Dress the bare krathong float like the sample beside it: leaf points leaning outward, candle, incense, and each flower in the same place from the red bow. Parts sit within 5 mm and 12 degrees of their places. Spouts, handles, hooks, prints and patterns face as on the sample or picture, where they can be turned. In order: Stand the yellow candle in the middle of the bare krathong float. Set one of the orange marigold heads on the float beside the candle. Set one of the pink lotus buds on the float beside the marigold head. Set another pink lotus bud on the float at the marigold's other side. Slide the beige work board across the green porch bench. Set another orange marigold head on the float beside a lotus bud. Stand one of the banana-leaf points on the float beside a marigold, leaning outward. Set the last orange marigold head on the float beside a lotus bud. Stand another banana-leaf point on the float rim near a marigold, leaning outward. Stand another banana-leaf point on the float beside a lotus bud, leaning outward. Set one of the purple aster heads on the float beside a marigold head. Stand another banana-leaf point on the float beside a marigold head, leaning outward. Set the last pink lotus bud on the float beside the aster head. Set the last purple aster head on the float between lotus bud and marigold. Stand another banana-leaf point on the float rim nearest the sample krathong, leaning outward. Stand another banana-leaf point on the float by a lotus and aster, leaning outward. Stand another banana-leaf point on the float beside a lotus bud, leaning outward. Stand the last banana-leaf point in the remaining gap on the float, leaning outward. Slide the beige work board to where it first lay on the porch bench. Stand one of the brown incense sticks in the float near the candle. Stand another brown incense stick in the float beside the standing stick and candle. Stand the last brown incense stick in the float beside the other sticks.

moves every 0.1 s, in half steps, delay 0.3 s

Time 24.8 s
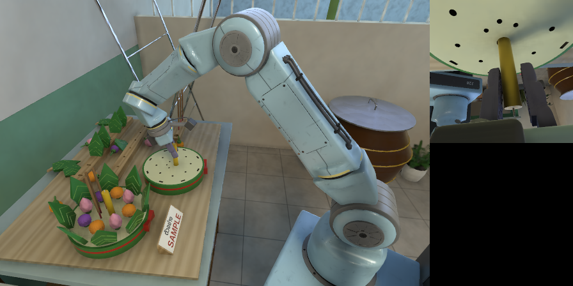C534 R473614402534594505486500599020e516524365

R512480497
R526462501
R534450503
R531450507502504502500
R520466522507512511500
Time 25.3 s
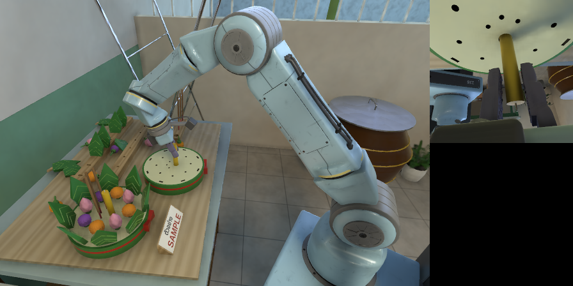C534 R474612401534594505486500599020e518522364

R506488541510522519500
R490510557512532525500
R477526566513538531500
R471536568513540533500
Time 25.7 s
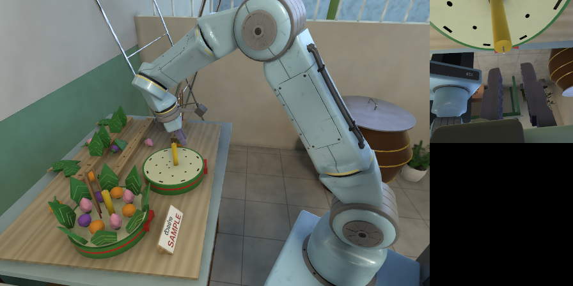C534 R480603403530595506490497599020e526516362

R471538566511540533519
R470542563509540535500
R470544561507540535500
R472548556505538535500
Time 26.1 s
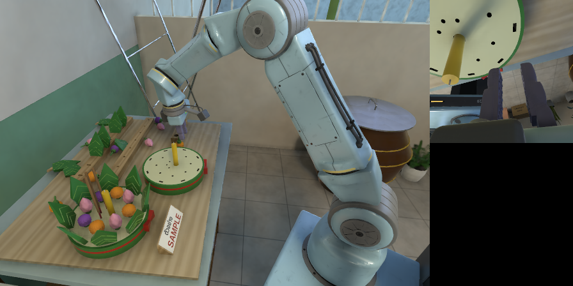C534 R476607417511599509518489598020e527517368

R475548548503534532500
R481544534502526524500
R488538521500516516500
R493520507499506508500
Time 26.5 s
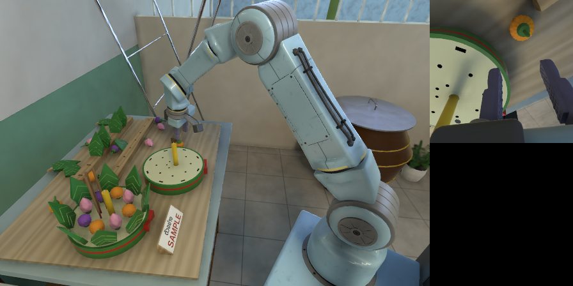C534 R470617430489598514549493587039e525522375

hold
hold
hold
R500520504500500498500
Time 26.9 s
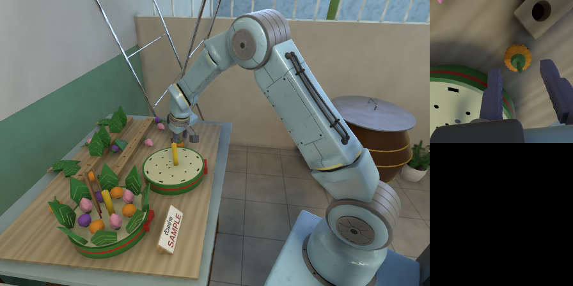C534 R467624435478596517560500580039e524526381

R497536508
R493540507498500498500
R495532508
R497520506
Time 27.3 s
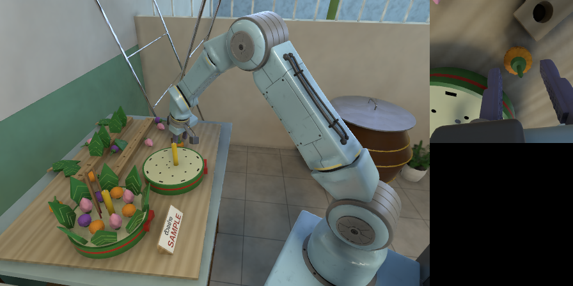C534 R467627436479596517560499580039e523527381

R502508504
R502500502
hold
R500500500500500500481
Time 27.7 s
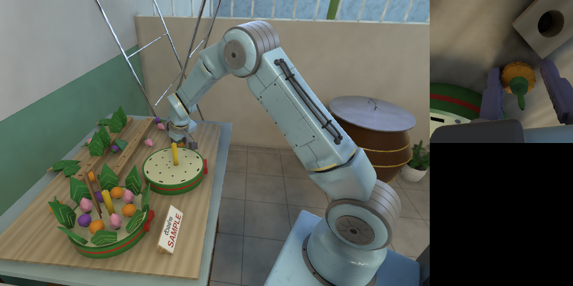C534 R466633437480597516560500580039e520531385

hold
hold
hold
hold
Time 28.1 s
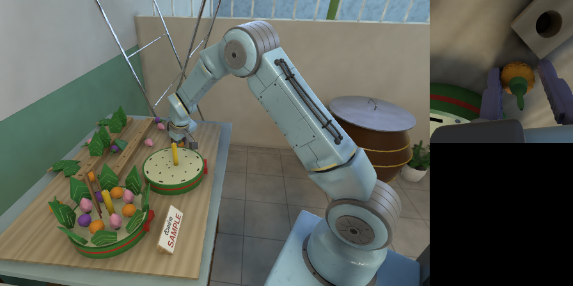C534 R466633438480597516560500580033e520531385

hold
hold
hold
R500500500500500500494
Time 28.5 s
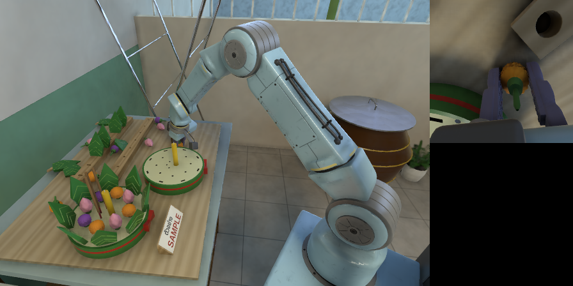C534 R466633438480597516560500580025e520531385

hold
hold
R500498500
R502482500
R502466500498502502500
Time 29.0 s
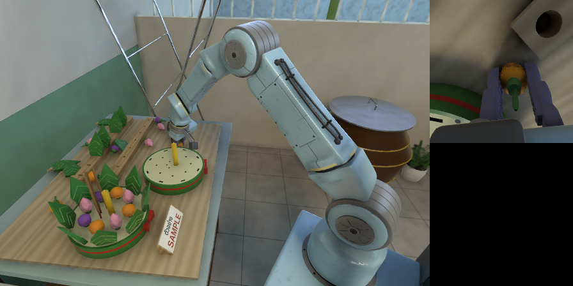C534 R466633437480597516560500580023e520531385

R504470500487512505500
R506484503475522508500
R508492503467528509500
R510494499461532508500
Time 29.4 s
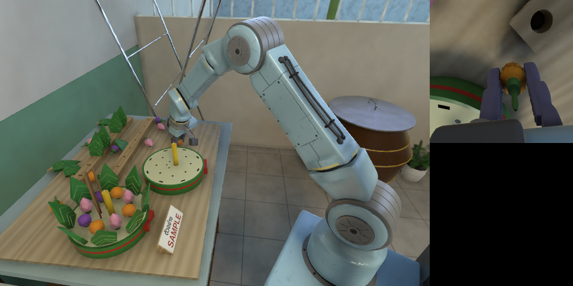C534 R467628437479597515562502579023e522529384

R508496499459534506500
R510498501457534504500
R510500501458534502500
R510500501458532500500
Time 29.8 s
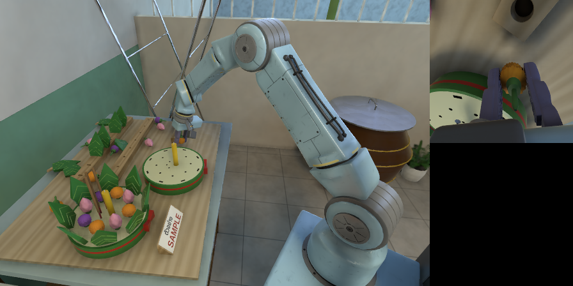C534 R468626438474597495577524559023e527530390

R510500501456532500500
R510500501456532498500
R510498501456530494500
R508500499455528492500
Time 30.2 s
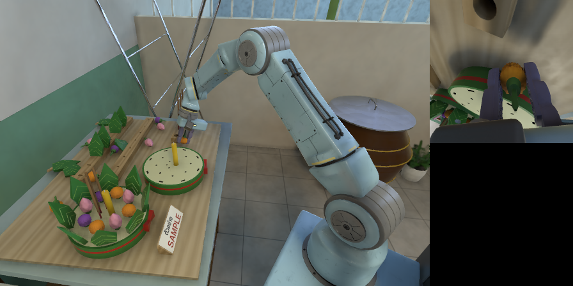C534 R471626438469591472588539528023e529535398

R510500501455528490500
R510500501455526488500
R510500503455524486500
R510502503453524485500
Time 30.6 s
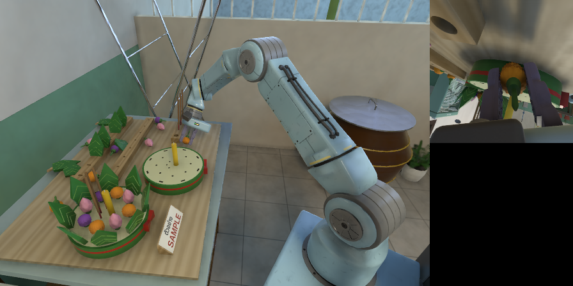C534 R473626438464579450593537493023e531542406

R510502501453522483500
R508504501455518484500
R506510501465514487500
R506514503477508490500
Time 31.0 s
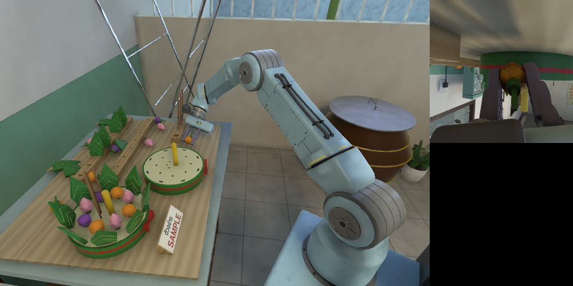C534 R475626438461563433592519465023e532551413

R504510500488504495500
hold
hold
hold
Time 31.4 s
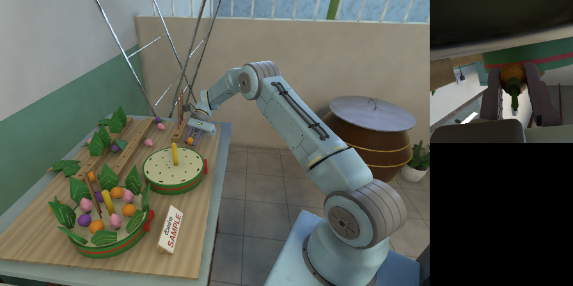C534 R476628438460550423589501455023e533560418

R500506500
R500514500498500502500
R500518500
R500516502
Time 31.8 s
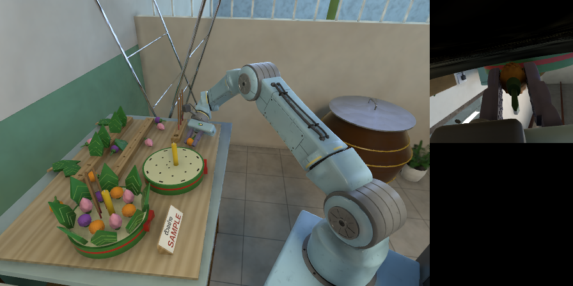C534 R476629438460550423589501454023e533561418

R500510500
R500506500500500500516
R498506502
R496506504
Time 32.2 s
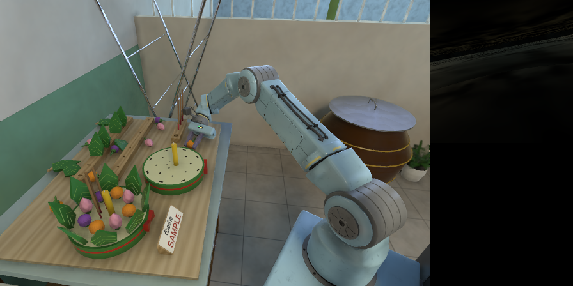C534 R476631438459548422589501454023e533563419

hold
hold
hold
hold
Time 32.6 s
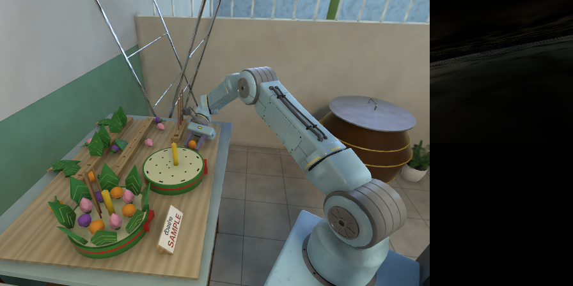C534 R476632439459548422589501454039e532564420

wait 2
R498500500
R496496500
R494476497
R493456493
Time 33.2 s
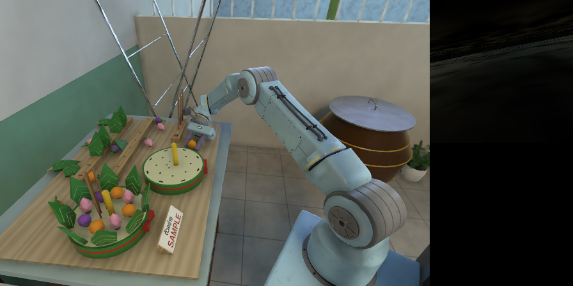C534 R476632439460548422589501454039e532564420

R495460491509498495500
R498478496517498490500
R500492500530500483500
R502500504541502476500
